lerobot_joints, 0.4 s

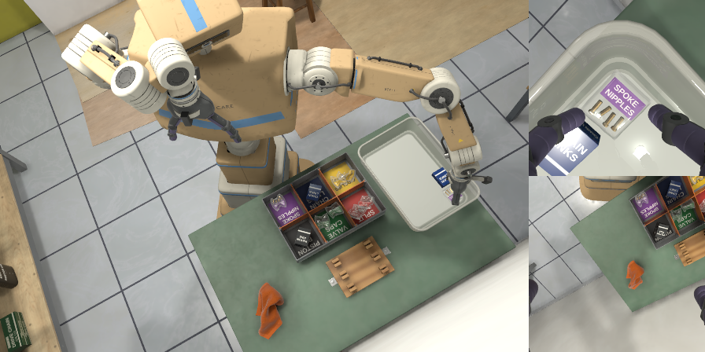R joints 155 -18 -125 51 69 107 -147, 254 44 618, 9 0 -100, 0 100 0, 126, tips 0 -74 146, 0 74 147. L joints 18 86 -75 65 -30 9 -109, 139 727 43, 2 15 -99, 99 -12 0, 52, tips 0 34 146, 0 -35 146. Torso joints 645. Base. Camera 658 331 1440, -36 -16 -92, -10 99 -13
{"right_j1.pos": 154.6, "right_j2.pos": -17.8, "right_j3.pos": -124.9, "right_j4.pos": 51.5, "right_j5.pos": 68.5, "right_j6.pos": 107.0, "right_j7.pos": -146.9, "right_grip.pos": 100, "right_thumb_x.pos": 0.0, "right_thumb_y.pos": -74.4, "right_thumb_z.pos": 146.1, "right_index_x.pos": 0.0, "right_index_y.pos": 73.6, "right_index_z.pos": 146.7, "left_j1.pos": 17.6, "left_j2.pos": 85.8, "left_j3.pos": -75.4, "left_j4.pos": 64.8, "left_j5.pos": -30.4, "left_j6.pos": 8.9, "left_j7.pos": -108.8, "left_grip.pos": 42, "left_thumb_x.pos": 0.0, "left_thumb_y.pos": 34.4, "left_thumb_z.pos": 146.1, "left_index_x.pos": 0.0, "left_index_y.pos": -34.5, "left_index_z.pos": 146.4, "t1.pos": 645.5, "forward.pos": 0.0, "left.pos": 0.0, "turn_left.pos": 0.0}

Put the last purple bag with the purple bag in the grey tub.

{"right_j1.pos": 154.6, "right_j2.pos": -17.8, "right_j3.pos": -124.9, "right_j4.pos": 51.4, "right_j5.pos": 68.5, "right_j6.pos": 107.0, "right_j7.pos": -146.9, "right_grip.pos": 100, "right_thumb_x.pos": 0.0, "right_thumb_y.pos": -74.4, "right_thumb_z.pos": 146.1, "right_index_x.pos": 0.0, "right_index_y.pos": 73.6, "right_index_z.pos": 146.8, "left_j1.pos": 16.6, "left_j2.pos": 81.6, "left_j3.pos": -76.0, "left_j4.pos": 59.8, "left_j5.pos": -28.7, "left_j6.pos": 9.5, "left_j7.pos": -109.6, "left_grip.pos": 13, "left_thumb_x.pos": 0.0, "left_thumb_y.pos": 15.3, "left_thumb_z.pos": 146.1, "left_index_x.pos": 0.0, "left_index_y.pos": -15.8, "left_index_z.pos": 146.4, "t1.pos": 645.4, "forward.pos": 0.0, "left.pos": 0.2, "turn_left.pos": 0.0}
